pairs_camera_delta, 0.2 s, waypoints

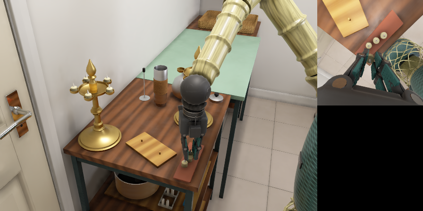R 104 149 948, 0 84 54, 100 -4 6, 18. Camera 727, 0 -85 -53

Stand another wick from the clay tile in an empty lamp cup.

position x=+25 y=-48 z=+4 rotation rx=+0.1 ry=-0.4 rz=-0.4 grip=-1
